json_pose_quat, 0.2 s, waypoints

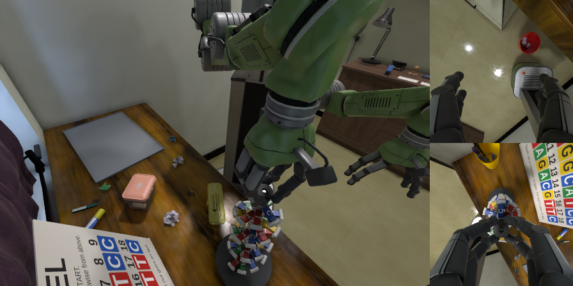R 608 60 304, 0 0 -100, 54 -84 0, 10, tips 18 -13 146, 18 13 146, -18 12 146, -18 -11 146. L 358 390 156, 0 0 -100, 0 -100 0, 126, tips 18 74 147, 18 -74 147, -18 -74 147, -18 74 147. Base. Camera 840 27 579, -76 -19 -63, -27 96 3
{"right": {"position": [0.608, 0.060, 0.304], "rotation": [0.002, 0.959, 0.282, -0.002], "gripper": 0.010, "thumb": [0.018, -0.013, 0.146], "index": [0.018, 0.013, 0.146], "middle": [-0.018, 0.012, 0.146], "ring": [-0.018, -0.011, 0.146]}, "left": {"position": [0.358, 0.390, 0.156], "rotation": [0.001, 1.000, 0.000, -0.001], "gripper": 0.126, "thumb": [0.018, 0.074, 0.147], "index": [0.018, -0.074, 0.147], "middle": [-0.018, -0.074, 0.147], "ring": [-0.018, 0.074, 0.147]}, "base": [0.000, 0.000, 0.000]}

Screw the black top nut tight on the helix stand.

{"right": {"position": [0.608, 0.060, 0.303], "rotation": [0.001, 0.966, 0.258, -0.001], "gripper": 0.000, "thumb": [0.018, 0.003, 0.139], "index": [0.018, -0.009, 0.135], "middle": [-0.018, -0.011, 0.135], "ring": [-0.018, 0.011, 0.134]}, "left": {"position": [0.359, 0.390, 0.156], "rotation": [0.000, 1.000, 0.000, 0.000]}}
